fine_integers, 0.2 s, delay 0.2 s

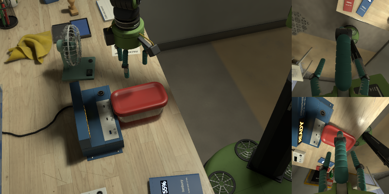R 316 -481 1086, 0 0 -100, -96 -29 0, 70. L 476 1 1290, 0 0 -100, 0 -100 0, 102. Camera 887 -85 1761, -55 -34 -76, -50 87 -2
31634,-48099,108581,25176,-18779,14,6950,47600,65,129038,31400,17,9,10198

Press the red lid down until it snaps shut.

29651,-51733,110858,25167,-18789,14,10154,47671,-78,128990,31412,16,4,10200
